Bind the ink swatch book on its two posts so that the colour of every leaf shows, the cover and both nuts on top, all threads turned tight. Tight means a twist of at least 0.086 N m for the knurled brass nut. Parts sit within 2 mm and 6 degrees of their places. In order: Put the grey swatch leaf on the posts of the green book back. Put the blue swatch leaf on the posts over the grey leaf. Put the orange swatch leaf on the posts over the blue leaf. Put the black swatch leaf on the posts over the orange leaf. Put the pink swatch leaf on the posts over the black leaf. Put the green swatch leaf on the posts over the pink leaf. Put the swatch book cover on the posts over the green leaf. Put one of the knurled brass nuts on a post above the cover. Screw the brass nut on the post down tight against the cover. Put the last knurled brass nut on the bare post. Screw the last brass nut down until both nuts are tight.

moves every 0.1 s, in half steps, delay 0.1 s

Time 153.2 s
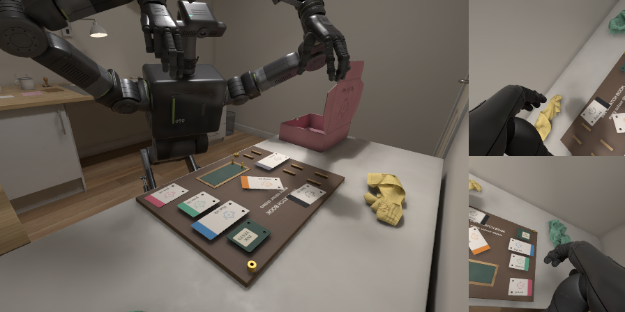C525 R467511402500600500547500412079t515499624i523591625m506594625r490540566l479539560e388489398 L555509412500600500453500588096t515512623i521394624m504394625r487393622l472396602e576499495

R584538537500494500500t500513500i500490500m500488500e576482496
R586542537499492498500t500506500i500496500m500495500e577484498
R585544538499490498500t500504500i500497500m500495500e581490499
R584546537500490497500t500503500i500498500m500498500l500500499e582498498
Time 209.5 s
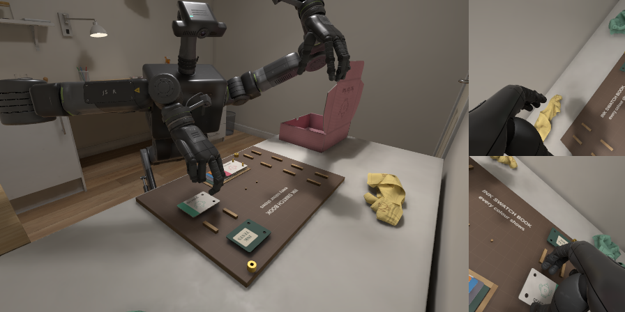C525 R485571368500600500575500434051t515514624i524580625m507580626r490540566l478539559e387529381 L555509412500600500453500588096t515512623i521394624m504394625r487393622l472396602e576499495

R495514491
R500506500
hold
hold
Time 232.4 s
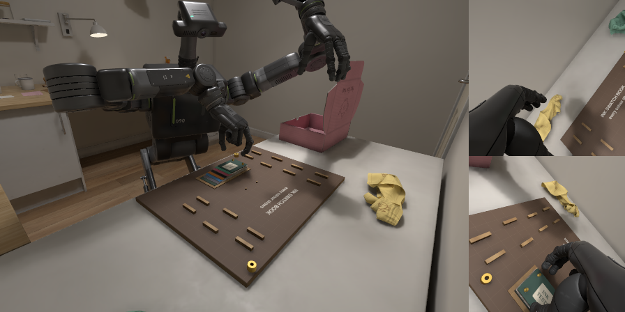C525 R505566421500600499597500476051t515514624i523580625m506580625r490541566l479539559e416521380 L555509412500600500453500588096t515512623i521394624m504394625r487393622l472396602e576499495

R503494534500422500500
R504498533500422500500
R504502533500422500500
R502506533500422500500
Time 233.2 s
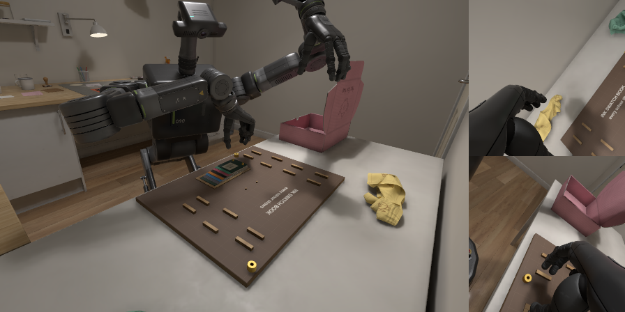C525 R507568435500600501562499579051t515514624i523580625m506580625r490541566l479539559e428537380 L555509412500600500453500588096t515512623i521394624m504394625r487393622l472396602e576499495

R500528521499456498500
R499528514500476500500
R500518506500492500500
hold
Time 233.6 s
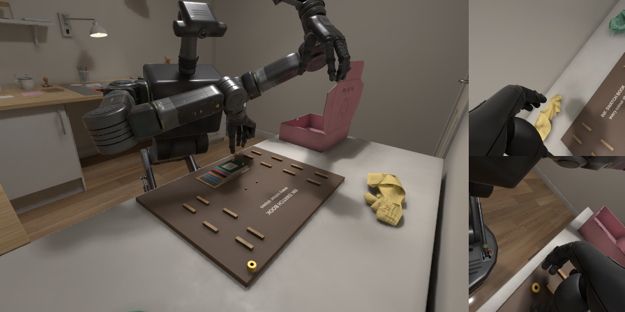C525 R507574439500600501538500592051t515514624i523580625m506580625r490541566l479539559e433542381 L555509412500600500453500588096t515512623i521394624m504394625r487393622l472396602e576499495

hold
hold
R497498500499500498500t500506500i500495500m500494500
R496500498t500511500i500489500m500489500
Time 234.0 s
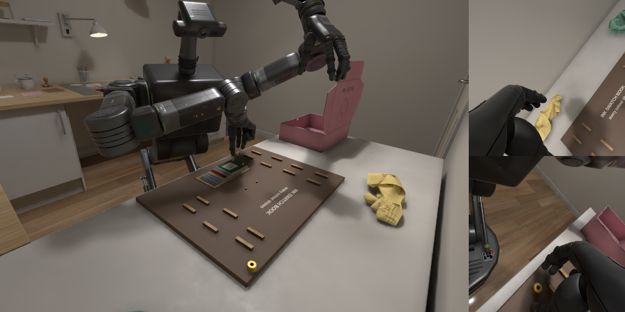C525 R507575439500600500538500593049t515515624i523579625m506579625r490541566l479539559e433542381 L555509412500600500453500588096t515512623i521394624m504394625r487393622l472396602e576499495

R496502498t500512500i500488500m501488500
Rt500501500i500499500m501500500
R497502500497500500500t500505499i500498500m500498499r500500499
Rt500501500i500498500m500497500r500499500
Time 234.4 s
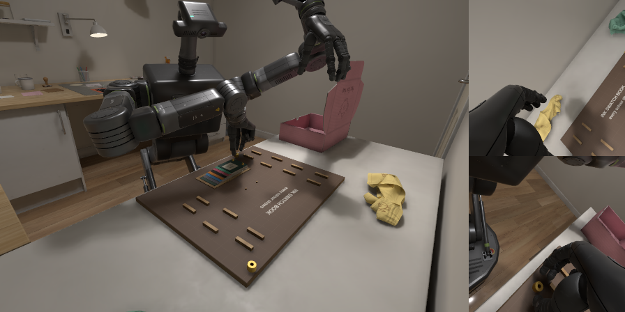C525 R507575438500600500538500593034t515523624i523571625m507571625r490541566l479539559e433542381 L555509412500600500453500588096t515512623i521394624m504394625r487393622l472396602e576499495

R498502501500500500500t500504500i500495500
R498502501t500500501i500499500m500499500
R497504500t500506499i500497499m500498499r500500499
R497504500t500501500i500498500m500499500r500501500
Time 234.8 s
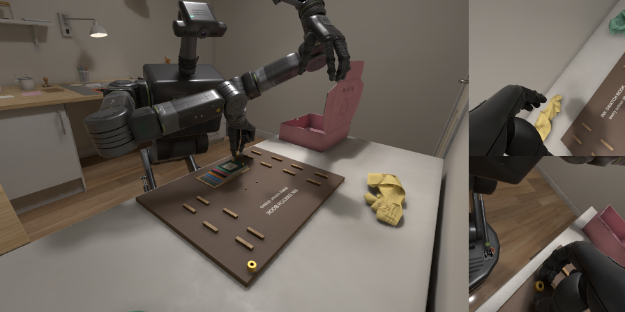C525 R507576438500600500538500593026t515526624i523567625m506567625r490540566l479539559e433543381 L555509412500600500453500588096t515512623i521394624m504394625r487393622l472396602e576499495

R497506500t500504499i500498500m500498500
R497506503t500508498i500496499m500496499r500501498l500500498
R497508503t500499500i501500500m500500501r499500500l500500501
R498508501i500501501m500501501r500500501
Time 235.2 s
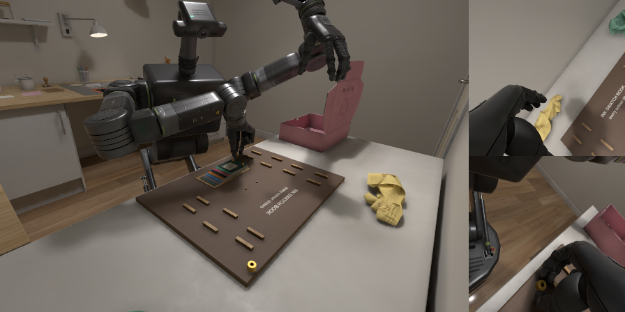C525 R507578438500600499538500593016t515533623i524564624m506564625r490541565l479539558e433544381 L555509412500600500453500588096t515512623i521394624m504394625r487393622l472396602e576499495

Ri500502501m500502501
R498500501
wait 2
Rt500504500i500495500m500495500
hold
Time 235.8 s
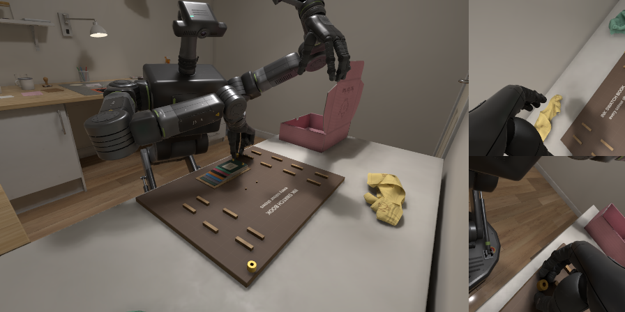C525 R507579438500600500538500593021t515528624i524565625m506565626r490541566l479539560e433544381 L555509412500600500453500588096t515512623i521394624m504394625r487393622l472396602e576499495

Rt500504500i500495500m500494500
Rt500503501i500494500m500494500
Rt500503501i500494500m500495500
Rt500504500i500493499m500494499
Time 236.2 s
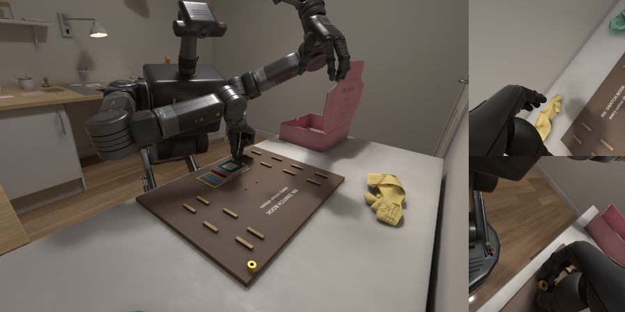C525 R507579438500600500538500593011t515532625i524560626m506557626r490541566l479539560e433544381 L555509413500600500453500588096t515512623i521394624m504394625r487393622l472396602e576499495

Rt500501499i500492499m500499499
Rt500503499i499497499m500499499
R497500500t500508498i499497499m500497499r500500499l500500499
Rt501513497i498496498m499495498r500500497l500500497
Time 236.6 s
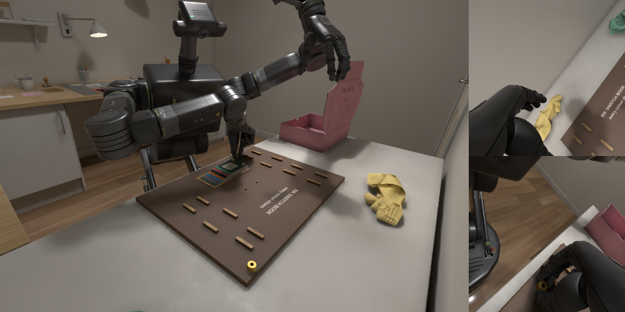C525 R507579438500600500538500593008t515533625i524556626m507556625r490541566l479539560e433544381 L555509412500600500453500588096t515512623i521394624m504394625r487393622l472396602e576499495

Rt501514496i498494498m499493498
Ri498493497m499493497r500500497l501500497
Rr500500497l501501498
Rl501501498
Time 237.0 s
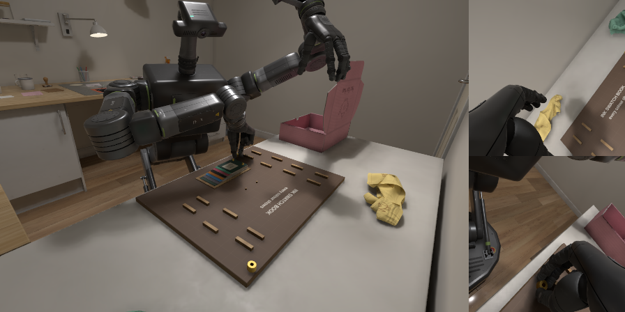C525 R507579438500600500538500593006t515535624i524557626m506555626r490540563l479540556e433544381 L555509412500600500453500588096t515512623i521394624m504394625r487393622l472396602e576499495

R497492500m500494497r500500497l500500498
R497478500
R500460494499490498500r500500497l500500498
R503442485500472500500
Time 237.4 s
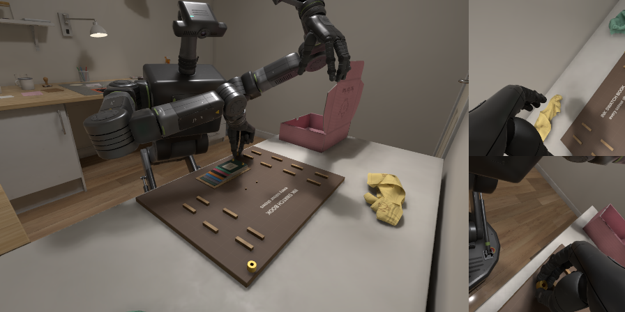C525 R507575438500600499536501593006t515535625i524556625m506555625r491540560l479540554e434542382 L555509412500600500453500588096t515512623i521394624m504394625r487393622l472396602e576499495

R505440475500454500500r500501497l500501498e539474514
R507454468500438500500e551478520
R507474468500432500500e558488524
R507486468500430500500r499501499l500501499e556480526
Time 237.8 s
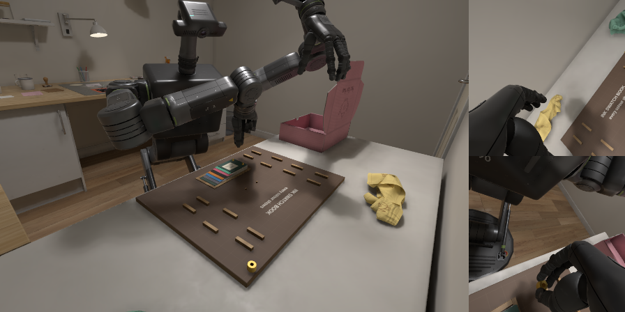C525 R509566431501600500495500600006t515535625i524556625m506555625r491541557l479541552e443538385 L555509413500600500453500588096t515512623i521394624m504394625r487393622l472396602e576499495

R506490466500428500500e552454530
R506494466498430501500e546440532
R507500468499430498500r500501499e544438536
R507508468499430498500e544444539
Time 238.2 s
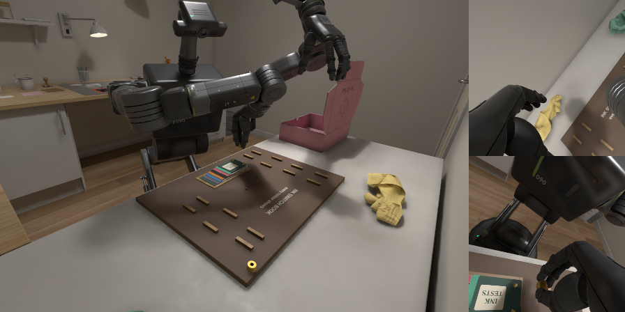C525 R511565424501600500446500584006t515535625i524556625m506555625r490542556l478542551e453527392 L555509413500600500453500588096t515512623i521394624m504394625r487393622l472396602e576499495

R505514469500436500500e540462537
R505522472500444500500e534478531
R503526479499458498500e524488522
R501524489499478498500e512498511
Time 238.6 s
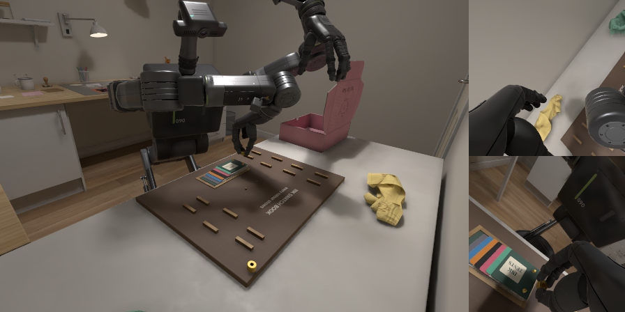C525 R512569418500600501417500556006t515535625i524556625m506555625r490543556l478542551e459521398 L555509412500600500453500588096t515512623i521394624m504394625r487393622l472396602e576499495

R499516496
R497508500500498500500
hold
hold
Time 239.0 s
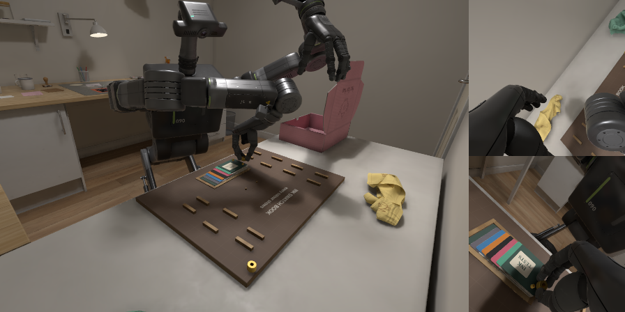C525 R512572417500600500415500553006t515535625i524556625m506555625r490543556l478542551e460522398 L555509412500600500453500588096t515512623i521394624m504394625r487393622l472396602e576499495

hold
R496498498
R495498494
R495498491
R496500493498500501500
R496502495
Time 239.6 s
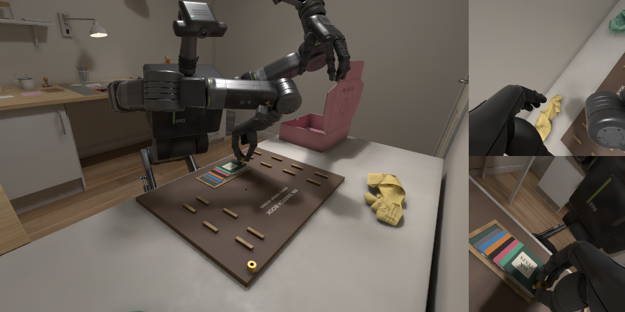C525 R512572416500600500415500553006t515535625i524556625m506555625r490543556l478542551e460522398 L555509412500600500453500588096t515512623i521394624m504394625r487393622l472396602e576499495

R497504497
R497504497
R497504500
R496502501
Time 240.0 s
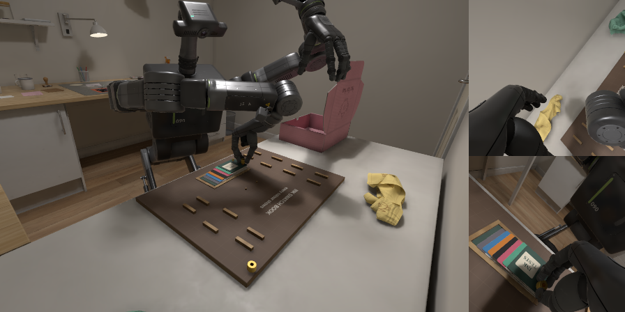C525 R512573415500600500415500553006t515535625i524556625m506555625r490543556l478542551e460523398 L555509412500600500453500588096t515512623i521394624m504394625r487393622l472396602e576499495

R496502501t499512496i499494498
hold
R498498501
hold
hold
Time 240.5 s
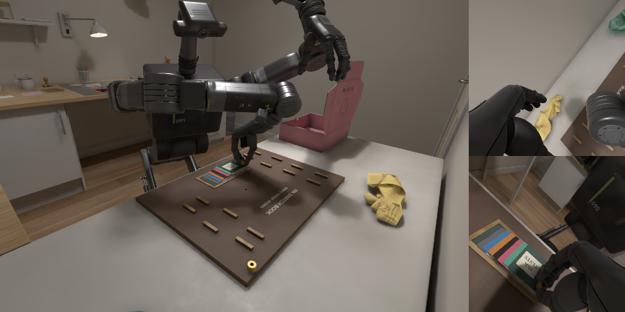C525 R512574415500600500415500553006t515535624i524556626m506555625r490543556l478542551e460523398 L555509412500600500453500588096t515512623i521394624m504394625r487393622l472396602e576499495

R498498501499516498500t500515495i498492497m500492496
R498498501499538498500t501516494e484500487
R497498500500568500500
R497498500500594500500t501516495
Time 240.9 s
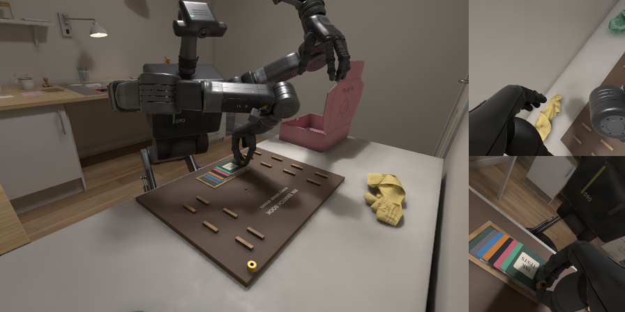C525 R512574415500600499433501574006t515535624i524556625m507556625r490543556l478542551e456523395 L555509413500600500453500588096t515512623i521394624m504394625r487393622l472396602e576498495

R497500500502608499500
R497498500502608499500
R497498500500610500500
R497498500500612500500e403482467
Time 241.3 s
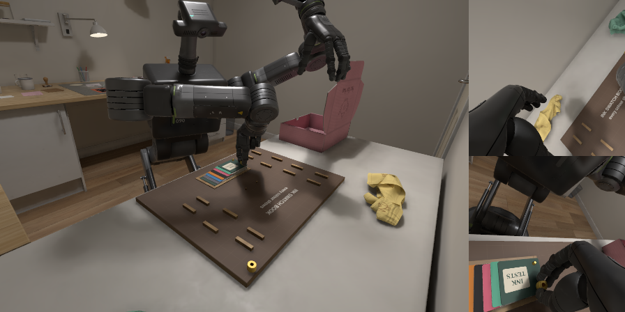C525 R512574415499600500506500600006t515535624i524556625m507556625r490543556l478542551e438524384 L555509412500600500453500588096t515512623i521394624m504394625r487393622l472396602e576499495

R497498500499610498500
R497498500499608498500e414446492
R497500500499604498500
R497498500500600500500e455402528 Le500502497
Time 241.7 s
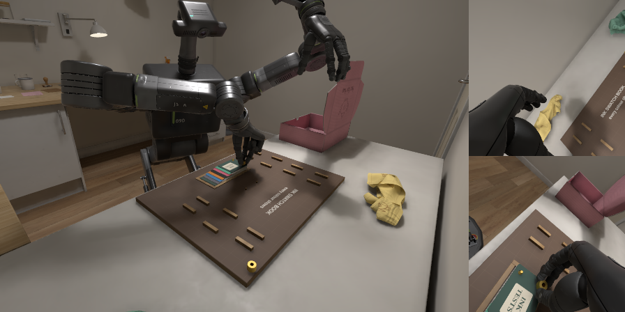C525 R512574415499600499575501566006t515535624i524556625m507556625r490543556l478542551e421513382 L555509413500600500453500588096t515512623i521394624m504394625r487393622l472396602e576499495

R497498500502590499500
R498498501499580498500e508368574
R498500504500574500500e542354611
R497498503500560500500
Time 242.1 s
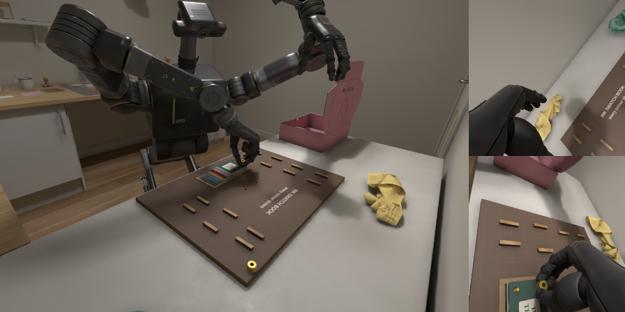C525 R512574415499600500599501511006t514535625i524556625m507556625r490543556l478542551e422486398 L555509412500600500453500588096t515512623i521394624m504394625r487393622l472396602e576499495

R498498501500540500500
R498498501500528500500t503516495m499491496
R497498500502524499500
R497498500500522500500
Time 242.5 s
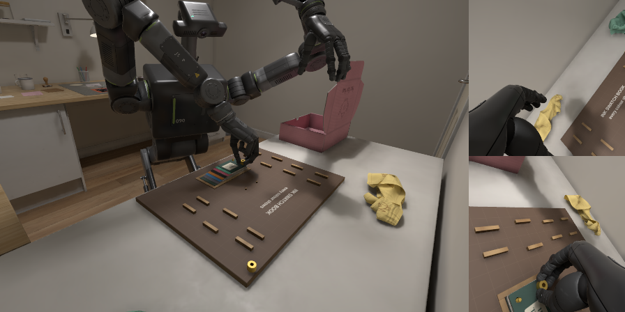C525 R511574415500600500599500487006t515535625i524556625m506556625r490543556l478542551e431471418 L555509412500600500453500588096t515512623i521394624m504394625r487393622l472396602e576499495

R496500501498522501500e527482548
R497500503500522500500e513494518
R498500501502524499500
R498500501502524499500
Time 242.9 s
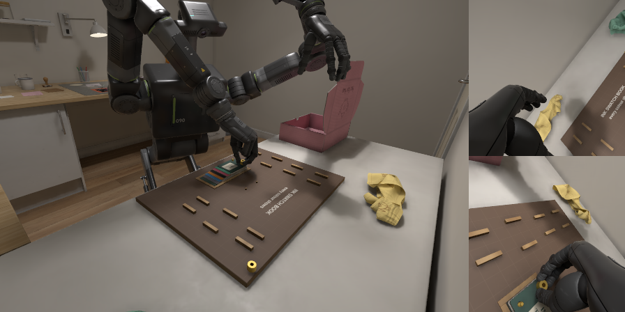C525 R511574415499600500596501471006t515535625i524556625m506556625r490543556l478542551e434469425 L555509412500600500453500588096t515512623i521394624m504394625r487393622l472396602e576499495

R498498501500530500500e497510481
R498500501500558500500e501520467
R498500501500586500500e519530463
R498498501500602500500e539540462
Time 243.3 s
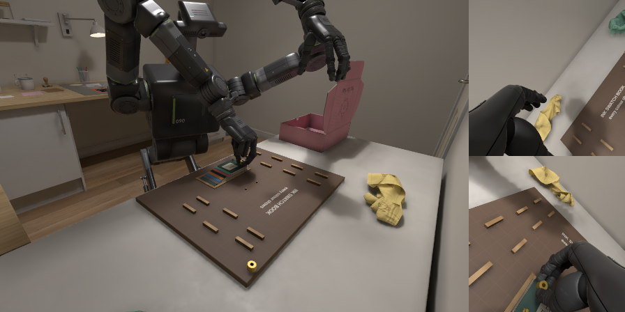C525 R511574415500600500576500436006t515534625i524556625m506555625r490543556l478542551e435472420 L555509412500600500453500588096t515512623i521394624m504394625r487393622l472396602e576499495

R498498501500608500500e557552459
R497500503500610500500e569568457
R498500504500610500500e573584456
R500500503500610500500e570596456
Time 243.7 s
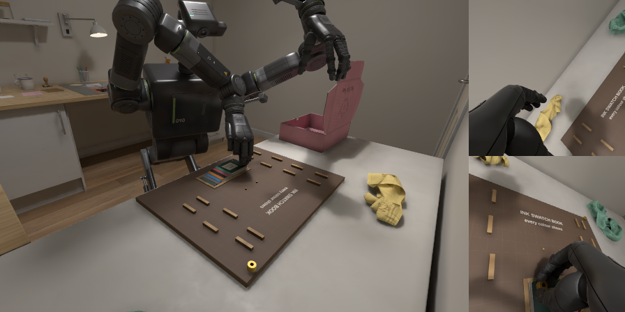C525 R511574415500600500507500400006t515535625i524556625m506555625r490543556l478542551e447485411 L555509413500600500453500588096t515512623i521394624m504394625r487393622l472396602e576499495

R500498503500610500500e565610456
R498498501500610500500e560618462
R497502503503608500500e549602477
R498500501503592500500
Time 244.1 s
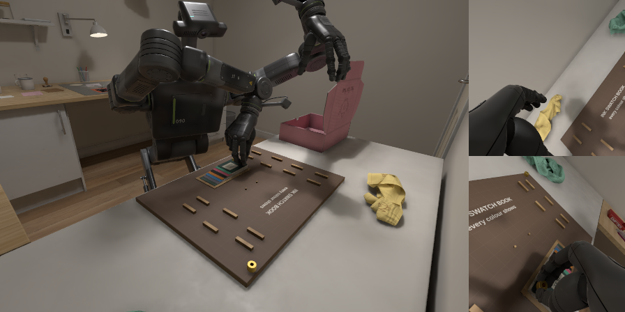C525 R511574415501600500434500425006t515535625i524556625m506556625r490543556l478542551e459507404 L555509412500600500453500588096t515512623i521394624m504394625r487393622l472396602e576499495

R497500503501570502500e524494525
R497500503500542500500e514466535
R498498501
hold
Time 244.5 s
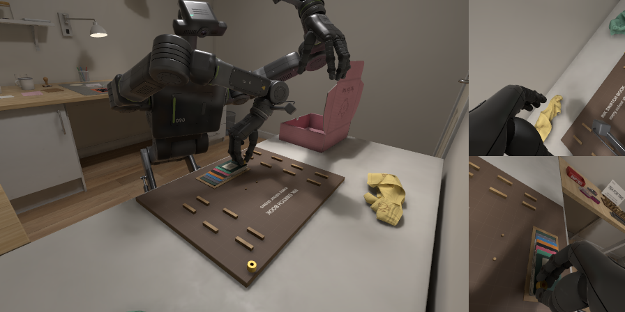C525 R511574415500600499413500452006t515535625i524556625m506555625r490543556l478542551e462505408 L555509413500600500453500588096t515512623i521394624m504394625r487393622l472396602e576499495

hold
hold
R498498501500498500500t502514495i499494498m499493496
R498498501500492500500t501506498i500497499m500497498e499510493
R498498501500474500500t500499500i500501500m500501500e496520480
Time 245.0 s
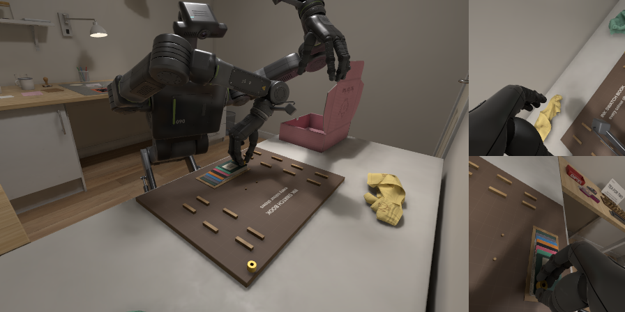C525 R512574415500600500413500450006t515535624i524556625m506555625r490543556l478542551e462505408 L555509413500600500453500588096t515512623i521394624m504394625r487393622l472396602e576499495

R497498500500452500500e488522473
R497500500500422500500t500498500i499501500m500502500e477518467 Le503508495
R497498500500396500500t500498500i500502500m500502500e462514459 Le501500502
R498496501500384497500t500496500i500505500m500505500r500500501
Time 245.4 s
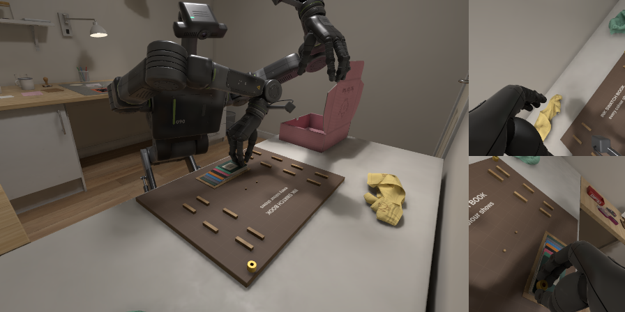C525 R512574415500600500443500418011t515532625i524558626m506558625r490543556l478542551e457509401 L556509412500600500453500588096t515512623i521394624m504394625r487393622l472396602e576499495

R497498503502384499500t499496500i500505500m500507500r500497503l500500503
R497496500500384500500t500498500m500505500r500498506l500498505e423490455
R497496500500382500500t500501500r500499504l500499503
R497498500500382500500r500500503l501498504e402512450
